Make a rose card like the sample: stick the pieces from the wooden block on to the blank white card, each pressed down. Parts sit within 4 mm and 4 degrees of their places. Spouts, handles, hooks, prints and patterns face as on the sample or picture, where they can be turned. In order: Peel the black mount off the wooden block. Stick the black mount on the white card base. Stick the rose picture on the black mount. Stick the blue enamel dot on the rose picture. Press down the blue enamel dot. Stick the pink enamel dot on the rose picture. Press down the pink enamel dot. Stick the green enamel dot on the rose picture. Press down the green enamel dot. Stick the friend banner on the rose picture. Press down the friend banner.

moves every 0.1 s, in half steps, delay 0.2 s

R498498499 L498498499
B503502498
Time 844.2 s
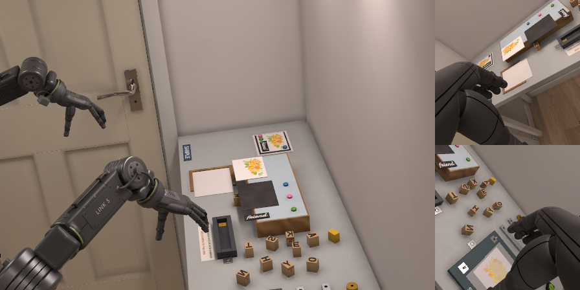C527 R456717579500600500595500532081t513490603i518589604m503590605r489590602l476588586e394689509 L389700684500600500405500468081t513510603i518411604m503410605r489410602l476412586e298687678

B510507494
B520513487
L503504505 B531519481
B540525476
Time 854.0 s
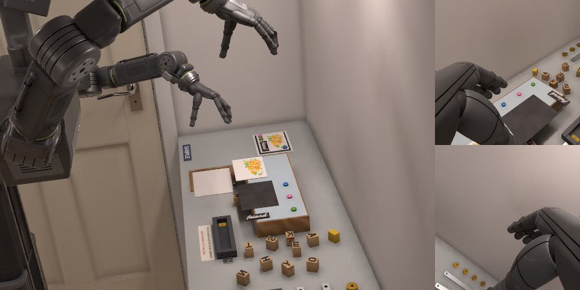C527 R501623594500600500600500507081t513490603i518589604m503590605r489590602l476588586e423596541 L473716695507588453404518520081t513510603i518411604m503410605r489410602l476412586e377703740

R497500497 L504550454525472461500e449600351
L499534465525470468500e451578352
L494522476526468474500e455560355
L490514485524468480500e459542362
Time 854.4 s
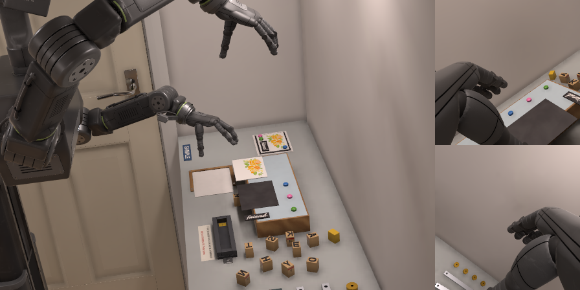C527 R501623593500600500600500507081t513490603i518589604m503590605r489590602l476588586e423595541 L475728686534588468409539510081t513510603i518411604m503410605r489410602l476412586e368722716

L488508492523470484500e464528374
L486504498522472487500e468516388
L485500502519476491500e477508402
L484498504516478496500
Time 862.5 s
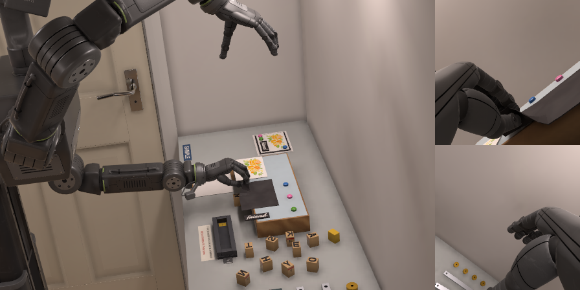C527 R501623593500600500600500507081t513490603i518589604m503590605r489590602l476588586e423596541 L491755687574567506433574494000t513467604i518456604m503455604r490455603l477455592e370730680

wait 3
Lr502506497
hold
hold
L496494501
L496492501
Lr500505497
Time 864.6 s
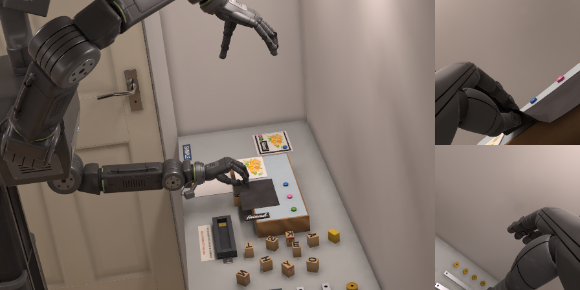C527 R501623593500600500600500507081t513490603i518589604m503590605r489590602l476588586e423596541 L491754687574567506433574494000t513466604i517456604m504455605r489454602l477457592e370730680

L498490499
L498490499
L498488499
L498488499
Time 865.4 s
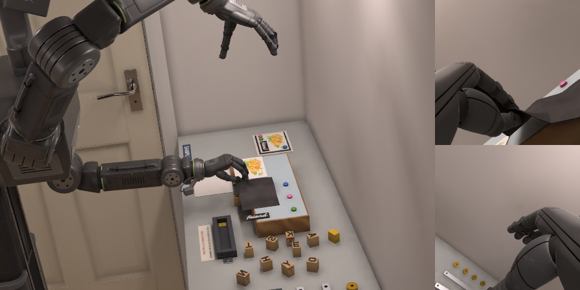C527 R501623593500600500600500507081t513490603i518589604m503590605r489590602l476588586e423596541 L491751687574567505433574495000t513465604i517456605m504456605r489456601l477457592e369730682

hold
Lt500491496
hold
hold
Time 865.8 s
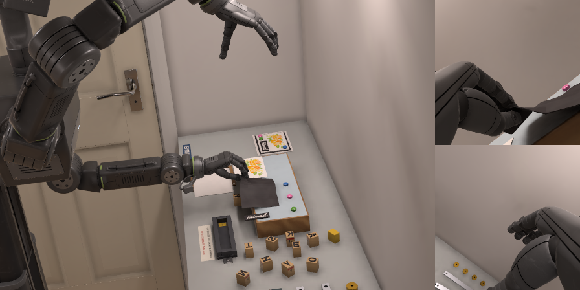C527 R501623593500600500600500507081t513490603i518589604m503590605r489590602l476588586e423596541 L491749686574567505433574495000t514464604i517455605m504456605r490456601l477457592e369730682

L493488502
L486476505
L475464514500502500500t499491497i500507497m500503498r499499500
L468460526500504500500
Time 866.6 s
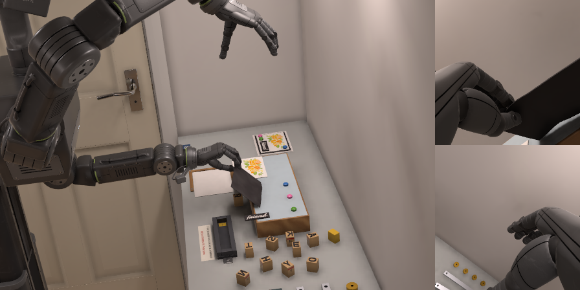C527 R501623593500600500600500507081t513490603i518589604m503590605r489590602l476588586e423596541 L485742692574568504432574496000t514465604i518455604m504456604r489455601l477457592e361727693

L437498601500508500500
L437498603501508502500
L437498603501506502500
L437500601499506502500
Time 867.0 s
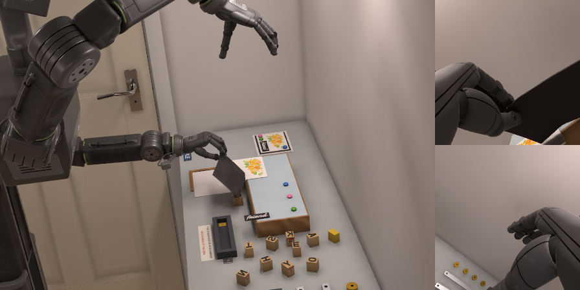C527 R501623593500600500600500507081t513490603i518589604m503590605r489590602l476588586e423596541 L474742708573568500432573500000t514465604i518456604m504456604r489455601l477457592e351718713

L438510599499506502500
L442526592499506502500
L455554566501504502500
L470578535501502504500
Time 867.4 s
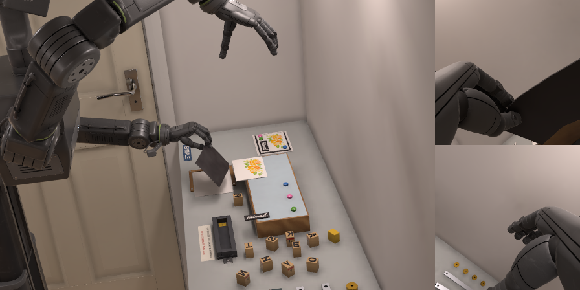C527 R501623593500600500600500507081t513490603i518589604m503590605r489590602l476588586e423596541 L463743726572569497431572503000t514465604i518456604m504456604r489455601l477457592e345705727

L484586512502502507500
L492582498501500511500t499492497
L495566495502500515500
L496550493502500517500
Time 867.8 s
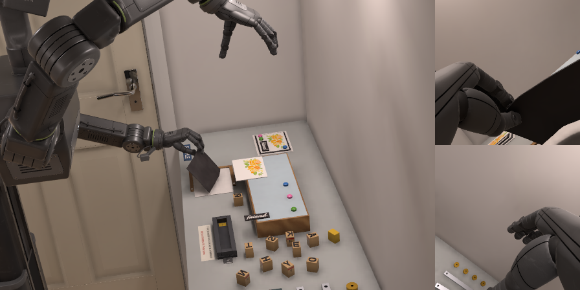C527 R501623594500600500600500507081t513490603i518589604m503590605r489590602l476588586e424596541 L458755733570571495429570504000t514465604i518456604m504456604r489455601l477457592e348706728

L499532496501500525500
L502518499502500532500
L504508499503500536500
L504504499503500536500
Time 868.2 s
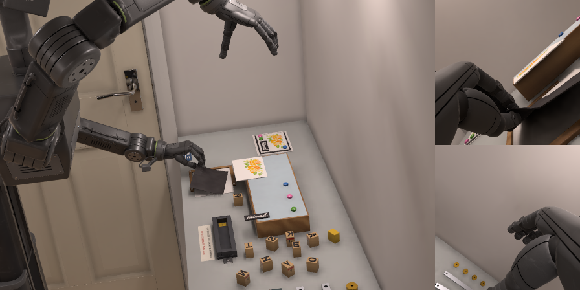C527 R501623593500600500600500507081t513490603i518589604m503590605r489590602l476588586e423596541 L458764732561579496421561505000t514465604i518456604m504456604r489455601l477457592e351706730

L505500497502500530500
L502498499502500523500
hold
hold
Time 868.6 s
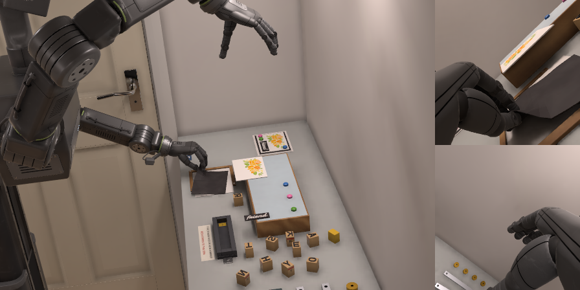C527 R501623594500600500600500507081t513490603i518589604m503590605r489590602l476588586e423596541 L459766732544590497411544505000t514465604i518456604m504456604r489455601l477457592e354700737

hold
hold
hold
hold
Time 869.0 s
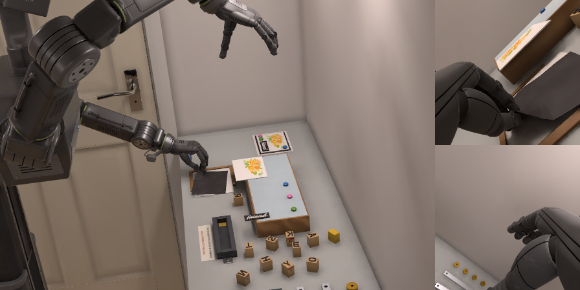C527 R501623594500600500600500507081t513490603i518589604m503590605r489590602l476588586e423596541 L459766732541591497409541506000t514465604i518456604m504456604r489455601l477457592e355699738

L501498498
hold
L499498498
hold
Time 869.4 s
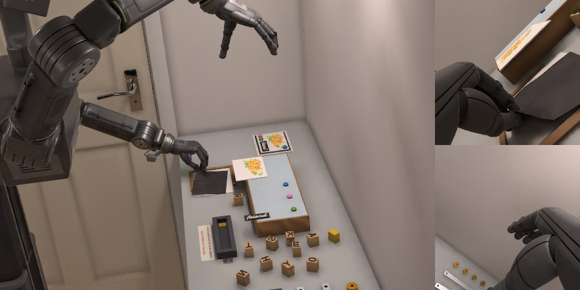C527 R501623594500600500600500507081t513490603i518589604m503590605r489590602l476588586e423596541 L459766732541591497409541506000t514465604i518456604m504456604r489455601l477457592e355699738

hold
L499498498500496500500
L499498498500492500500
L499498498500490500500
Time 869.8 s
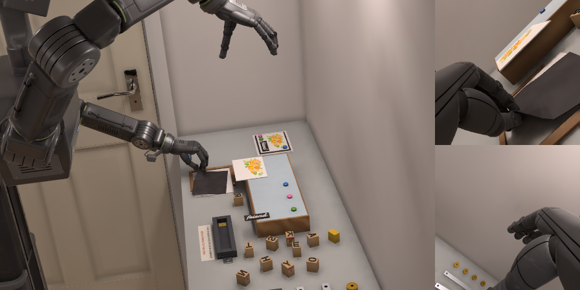C527 R501623594500600500600500507081t513490603i518589604m503590605r489590602l476588586e423596541 L459766732541591498409541505000t514465604i518456604m504456604r489455601l477457592e355700738

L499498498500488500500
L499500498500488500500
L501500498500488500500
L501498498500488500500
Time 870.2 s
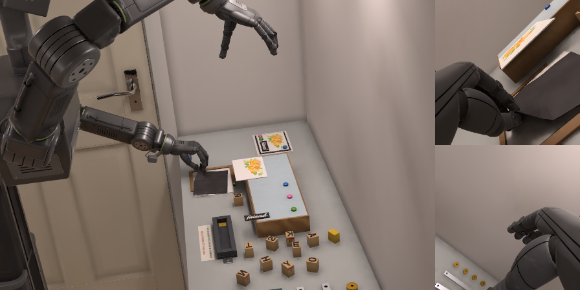C527 R501623593500600500600500507081t513490603i518589604m503590605r489590602l476588586e423596541 L459766732541591500409541499000t514465604i518456604m504456604r489455601l477457592e353703734

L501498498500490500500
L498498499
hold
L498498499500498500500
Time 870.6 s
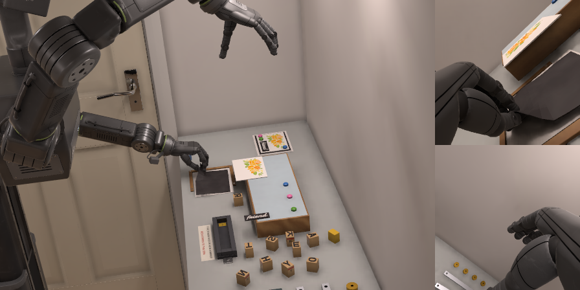C527 R501623593500600500600500507081t513490603i518589604m503590605r489590602l476588586e423596541 L459766732540591502409540493000t514465604i518456604m504456604r489455601l477457592e351706730

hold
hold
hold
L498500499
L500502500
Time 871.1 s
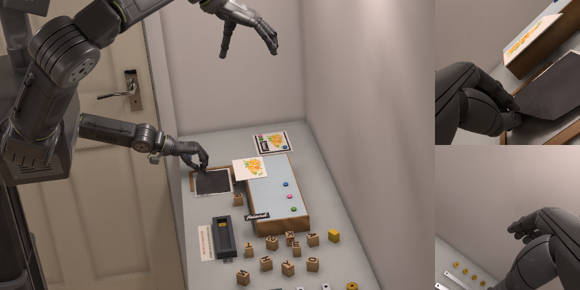C527 R501623593500600500600500507081t513490603i518589604m503590605r489590602l476588586e423596541 L459766732540592503409540493000t514465604i518456604m504456604r489455601l477457592e351707729

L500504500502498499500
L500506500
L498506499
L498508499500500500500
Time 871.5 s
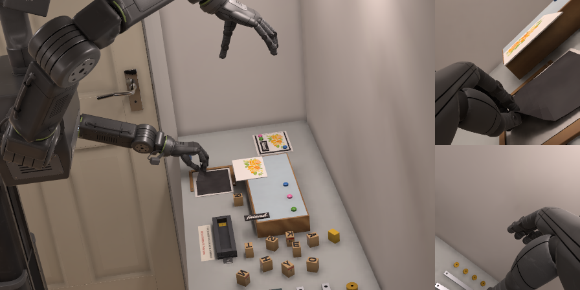C527 R501623594500600500600500507081t513490603i518589604m503590605r489590602l476588586e423596541 L459767732541591504409541492000t514465604i518456604m504456604r489455601l477457592e351708728

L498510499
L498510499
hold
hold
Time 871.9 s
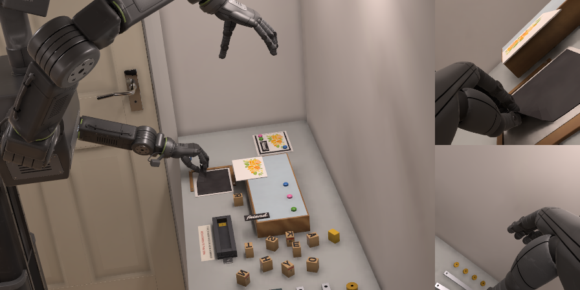C527 R501623593500600500600500507081t513490603i518589604m503590605r489590602l476588586e423596541 L459768732541591504409541492000t513466604i517456604m504456604r489455601l477457592e352708728

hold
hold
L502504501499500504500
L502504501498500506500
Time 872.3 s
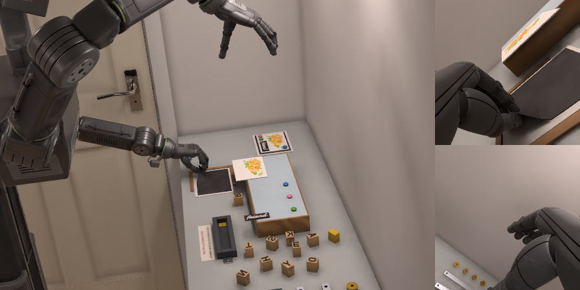C527 R501623593500600500600500507081t513490603i518589604m503590605r489590602l476588586e424596541 L459768732541591504409541492000t513466604i517457604m504457603r489455601l477457592e352708728

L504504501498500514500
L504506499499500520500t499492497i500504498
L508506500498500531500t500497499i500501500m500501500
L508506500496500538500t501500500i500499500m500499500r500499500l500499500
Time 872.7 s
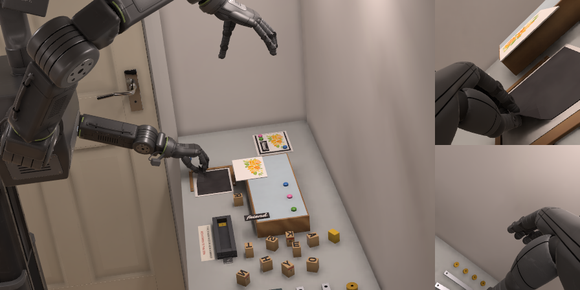C527 R501623593500600500600500507081t513490603i518589604m503590605r489590602l476588586e424596541 L459768732535594503407535492000t513467604i517457603m504457603r489455601l477457592e354707731

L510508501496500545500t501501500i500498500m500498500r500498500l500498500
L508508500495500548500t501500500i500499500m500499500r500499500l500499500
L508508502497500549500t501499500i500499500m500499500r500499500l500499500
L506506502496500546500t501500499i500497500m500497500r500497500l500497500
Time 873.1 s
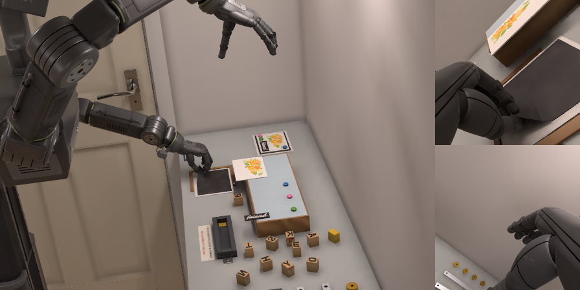C527 R501623593500600500600500507081t513490603i518589604m503590605r489590602l476588586e424596541 L460769732511599501401512491003t512471605i518456603m504455603r489454601l477456592e364700741

L499506502497500534500t501506499i500489501m500490501r500491501l500489500
L496504501498500522500t501502499i500492501m500495501r500496501l501494500
L492500500t500507499i500488501m500492501r500493500l501492500
L488498499i500489502r500496500l500494500
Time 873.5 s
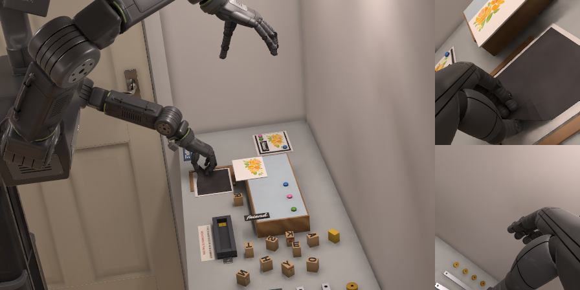C527 R502623593500600500600500507081t513490603i518589604m503590605r489590602l476588586e424596541 L460770732490599499401490491012t513474604i518450603m504449604r489447602l477448592e373696745

L488498499t499512500i500483502m499488502r500492500l500490500
L488498499m499491502r500496500l499494500
L488500499t499512501i500480501m499487501r500493500l500492499
L490502499t500503500r500496500l500496499
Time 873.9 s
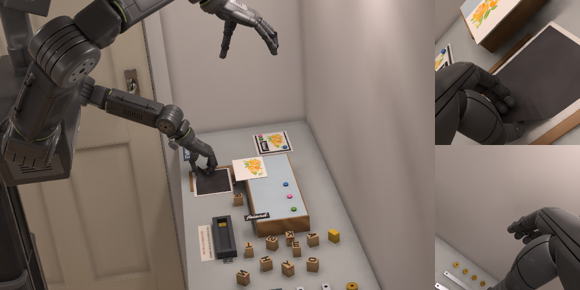C527 R501623593500600500600500507081t513490603i518589604m503590605r489590602l476588586e423595541 L459769732488599499401488492030t513482604i517439605m503440605r489441602l477439592e372695746

L492504500t500503501i500484500m500489500r500494500l500494500
L492504498m500491500r500495500l500495500
L492504498t500503500i500490499m500493500r500495500l500496500
Lt500504500i500490499m500493500r500495500l500495500
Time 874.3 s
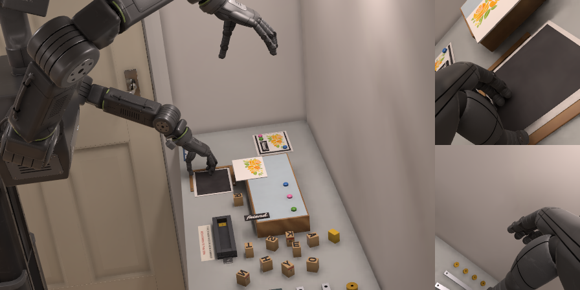C527 R501623593500600500600500507081t513490603i518589604m503590605r489590602l476588586e424596541 L457769732489599499401488492048t512488605i517427605m503428605r489434602l477432592e371694746

L494502498501500498500m500496500e499494504
L496496499499500496500i500496499l500498500e495490505
L496486499501500490500i500501500m500499501
L496476501502500484500i500508501m500500501
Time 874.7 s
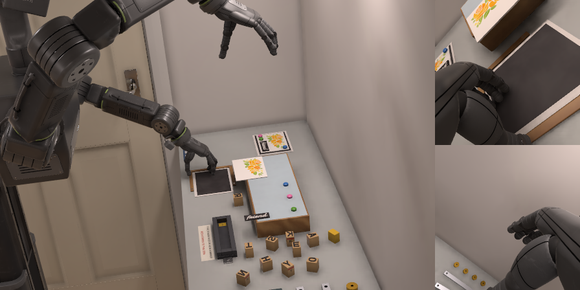C527 R501623594500600500600500507081t513490603i518589604m503590605r489590602l476588586e424596541 L456769732490600499401490491058t512491605i517418604m503423605r489429602l477427592e370694746

L494468498501500480500i500510501m500505500
L492466498502500478500i500509501m500505500
L494470498501500482500m500504500
L496478499502500486500
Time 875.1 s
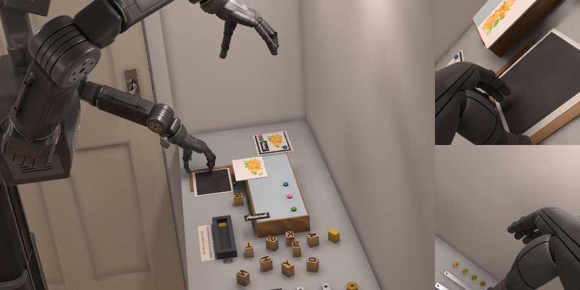C527 R501623594500600500600500507081t513490603i518589604m503590605r489590602l476588586e423595541 L456764732501600500400501491052t512492605i517428605m503427605r489429602l477427592e366691747

Lm500501500
hold
L499498498501500498500
hold
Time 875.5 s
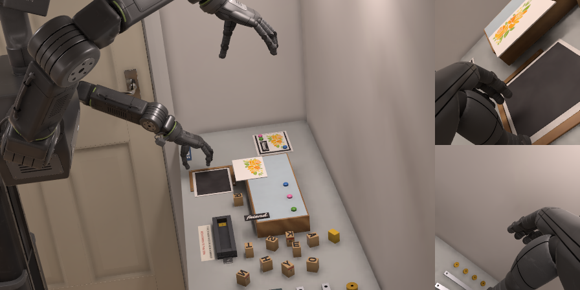C527 R501623594500600500600500507081t513490603i518589604m503590605r489590602l476588586e423595541 L456762732507600501401507492050t512492605i517430605m503429605r489429602l477427592e363691746

hold
hold
Lt500501500i500499500
L498498499t500505501i501494501m501497501r500505499l500501500
Lt500511501i502490501m501491501r501522491l502515500
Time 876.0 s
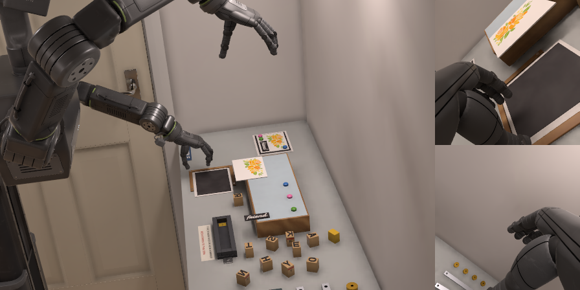C527 R501623594500600500600500507081t513490603i518589604m503590605r489590602l476588586e423595541 L456762732507600501401507492050t512492605i517429605m503429605r489429602l477427592e362691746

Lt500515499i502485499m502485500r502535471l505534488
Lt501513498i502488498m502485499r502529459l505538468
Ll503522461
Lt500504499
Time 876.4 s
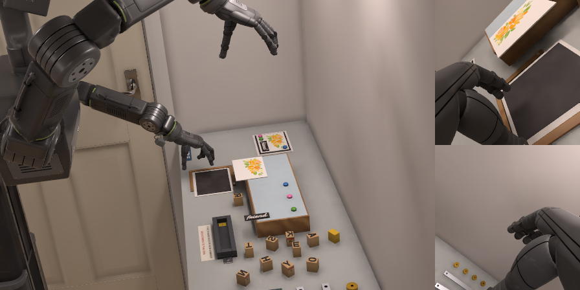C527 R501623594500600500600500507081t513490603i518589604m503590605r489590602l476588586e423595541 L456761732507600501401507492080t512507604i519414605m505415606r491464573l482462578e362691746

Ll500499491
Lr500500498l501500498
L502498494501500498500t500495501i500508501m500506500r500499497l500499498
L506496487500500492500t500489501i500514501m500511500
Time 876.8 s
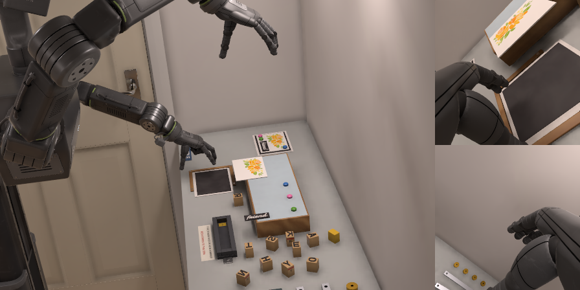C527 R501623594500600500600500507081t513490603i518589604m503590605r489590602l476588586e423595541 L456762732507600501401507492081t513510603i520411604m506410605r491467558l482468553e362691746

L512494478500500484500t500489501i500513500m500512500
L519490470502500478500t500488500i500511500m500512500
L523490461503500472500t500489500i500512500m500512500
L529488456503500468500t500488500i500512500m500512500
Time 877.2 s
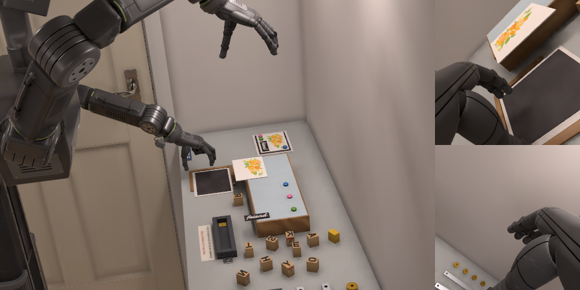C527 R501623594500600500600500507081t513490603i518589604m503590605r489590602l476588586e423595541 L459761729515599501401515492060t513498605i520427605m506424605r491466556l482467550e360696743

L532488453504500464500t500488500i500512500m500512500
L532488453504500464500t500489500i500512500m500512500
L531490455504500464500t500490500i500506500m500512500
L534492458502500463500t500491500i500505500m500505500
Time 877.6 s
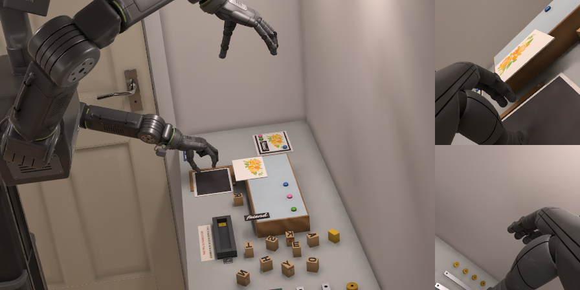C527 R501623594500600500600500507081t513490603i518589604m503590605r489590602l476588586e423595541 L465759721534594503406534492030t513483605i520442606m506439605r491466556l482467550e356707731

L537494464502500463500t500496500m500504500
L539496469504500464500t500500499
L538498475503500466500t500495499i499503499m500505499r500500499l500500499
L538500483502500469500t500498500i500500499m500501500
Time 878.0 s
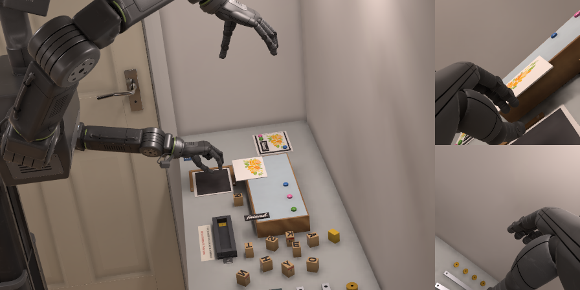C527 R501623593500600500600500507081t513490603i518589604m503590605r489590602l476588586e423595541 L472757715553584505416554493017t513476605i520447606m506446606r491466556l482467550e356718716

L532502490502500476500t500496499i500502499m500502499
L524504494501500482500t500500501i500499500m500499500l501500500
L513502497501500488500
Li500499501
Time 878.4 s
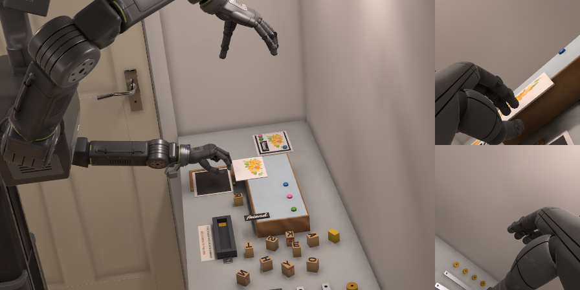C527 R501623593500600500600500507081t513490603i518589604m503590605r489590602l476588586e423595541 L479758713566575506425566494012t513473604i520449605m506449605r492466555l482467550e360724706

L500500500
Lt500500499
hold
hold
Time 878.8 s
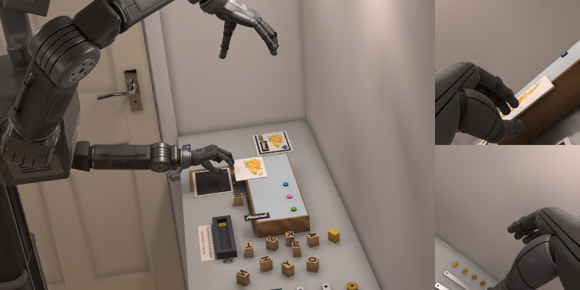C527 R501623593500600500600500507081t513490603i518589604m503590605r489590602l476588586e423595541 L479758713568573506427568494013t513474604i520448606m506448605r492466555l482467550e361724704

L508504502501500498500
L518508503500502494500
L528508503
L531506502499500496500
L528502503501500496500
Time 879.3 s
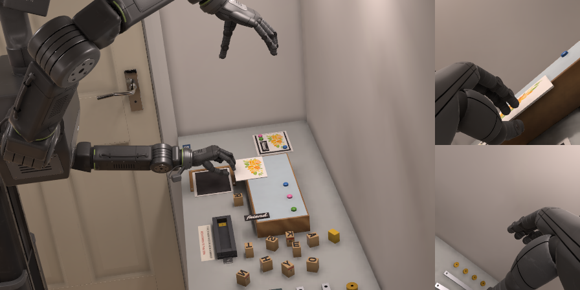C527 R501623593500600500600500507081t513490603i518589604m503590605r489590602l476588586e423595541 L481759713569572505428570494014t513474604i520448606m506448605r492466555l482467550e364725704

L522502502501500498500t500498500i500504499m500502500
L514500502t500496500i500506499m500505500
Li500505500
L502498501t499500500i500499500m499500500
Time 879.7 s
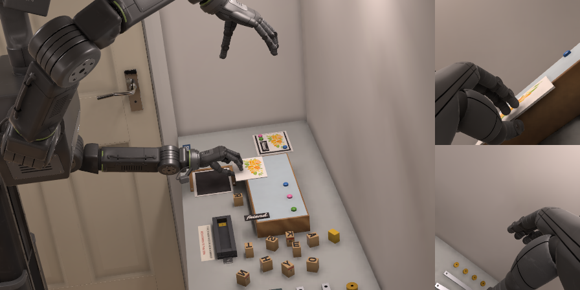C527 R501623593500600500600500507081t513490603i518589604m503590605r489590602l476588586e423595541 L487760713571571505430571494011t513473604i520450605m506449605r492466555l482467550e368726704

L502498501t500494498i499500499m499501499
L502496501t501490497i499502499m500503498r500500498l500500498
Lt501490497i499504499m500505498
L498494499t501490497i499505498m500507497r500500497l500500498
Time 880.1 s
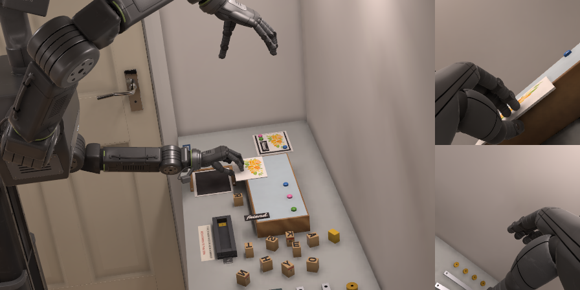C527 R501623593500600500600500507081t513490603i518589604m503590605r489590602l476588586e423595541 L487759713571571505430571494009t512472604i519451605m505450605r492466555l482467550e369726704

L498494499t501490497i499505498m499508497l500500498
L498494499r500500498
L498494499r500500498l501500498
L498492499i500504499r500500498
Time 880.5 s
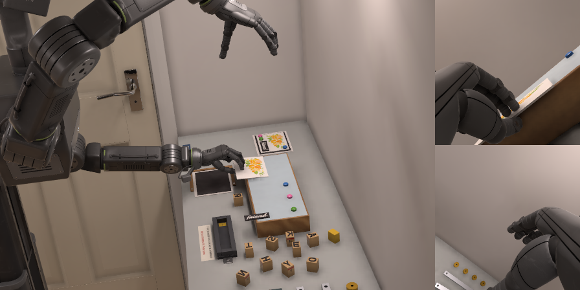C527 R501623593500600500600500507081t513490603i518589604m503590605r489590602l476588586e423595541 L487758713571570505430571494006t513470604i519453604m505451605r492466552l482467547e368726704

L498490499r500500498l500499498
L498486499
L498484499r500499498l500500498
hold
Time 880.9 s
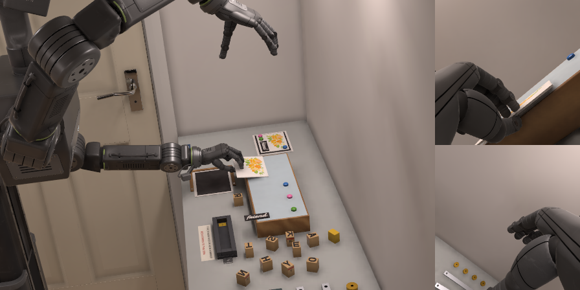C527 R501623593500600500600500507081t513490603i518589604m503590605r489590602l476588586e423595541 L487757713571570505430571494004t513469603i519453604m505452605r492466550l482466545e368726705

Lt500493498i499505498l500499499
hold
Lm500506497r500499499
hold
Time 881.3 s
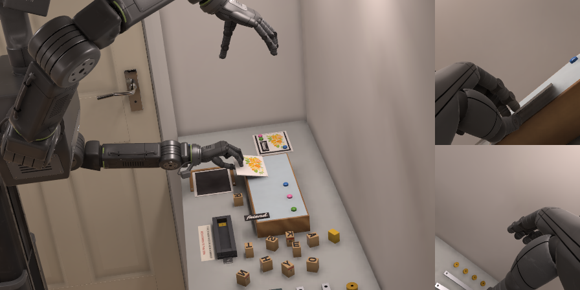C527 R501623593500600500600500507081t513490603i518589604m503590605r489590602l476588586e423595541 L487755713571571505430571494002t513468603i519454604m505453604r492465547l482465543e368726705

hold
L498488499
L496474499
L494458500
L489446501
L478436506t500493498m500503499r499499499
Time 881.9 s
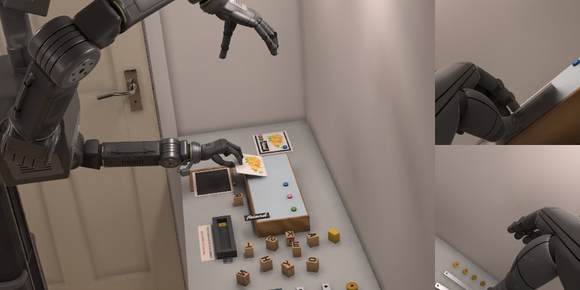C527 R501623593500600500600500507081t513490603i518589604m503590605r489590602l476588586e423595541 L487752713571571505430571494000t513467603i519455604m505455603r492465547l482465543e367725707

L461434512i499504499
L435448519
L414468528i499505499m500504499
L404496532i500505498
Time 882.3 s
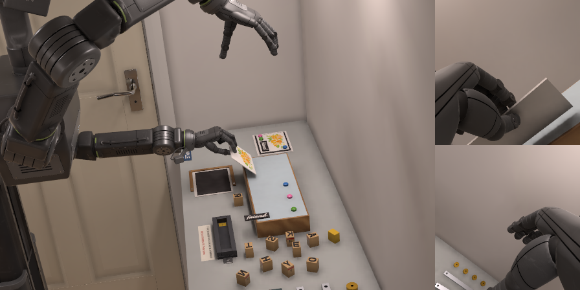C527 R501623593500600500600500507081t513490603i518589604m503590605r489590602l476588586e423595541 L481741715570571506429571494000t513466603i519455604m505455604r491464547l482465543e360721713

L409518531t500493497i500505498
L432542521m500504498
L459560512
L481562503
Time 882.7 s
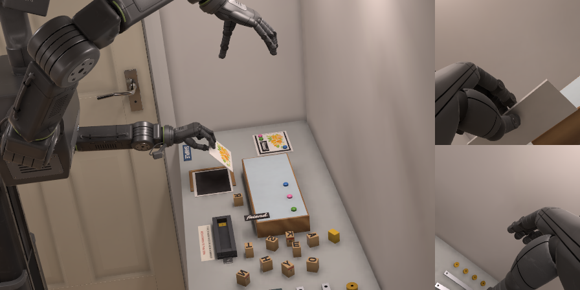C527 R501623593500600500600500507081t513490603i518589604m503590605r489590602l476588586e423595541 L466743720571571505430571494000t512467603i520456604m505455604r491464547l482465543e346715713

L490556499
L492540498
L494528498
hold
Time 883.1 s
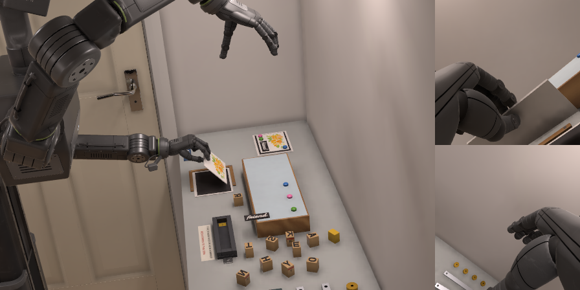C527 R502623593500600500600500507081t513490603i518589604m503590605r489590602l476588586e424595541 L464753721571571505430571494000t512467603i520456604m505456604r491464547l482465543e346717708

hold
hold
hold
L500502500500498500500
L500504500500494500500
